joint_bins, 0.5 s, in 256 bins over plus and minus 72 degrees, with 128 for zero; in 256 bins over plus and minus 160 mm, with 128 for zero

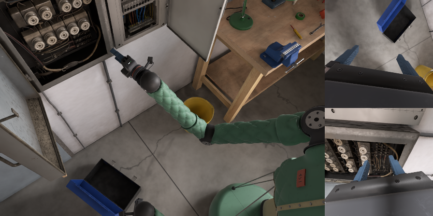R joints 40 7 4 103 -31 -56 93, 951 -455 1221, 84 -54 4, -12 -26 -96, 56. L joints 21 12 -23 101 13 -102 25, 778 134 721, 26 0 -96, 0 -100 0, 110. Torso joints 676. Camera 672 235 2042, 4 -49 -87, -99 -14 4

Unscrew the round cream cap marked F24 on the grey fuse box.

153 119 130 104 102 121 148 130 128 128 128 128 128 128 128 255 127
